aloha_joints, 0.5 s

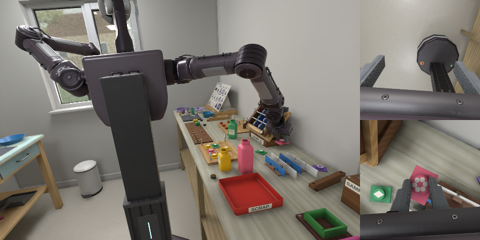R joints 84 141 -125 95 -19 -4 -81, 64 -729 114, 28 -45 -85, -84 -54 1, 27. L joints -28 138 40 111 -74 39 144, 442 256 406, 0 0 -100, 0 -100 0, 110. Torso joints 872. Base. Camera -751 -105 552, 95 -10 -30, -14 -99 -10
[-0.482, 2.413, 0.698, 1.930, -1.299, 0.678, 2.518, 1.00, 1.461, 2.463, -2.186, 1.659, -0.328, -0.075, -1.412, 0.25, 0.872, 0.000, 0.000, 0.000]

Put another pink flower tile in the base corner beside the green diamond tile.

[-0.482, 2.413, 0.699, 1.931, -1.299, 0.679, 2.519, 1.00, 1.001, 2.339, -2.278, 1.932, 0.150, 0.178, -1.758, 0.22, 0.871, 0.000, 0.000, 0.000]
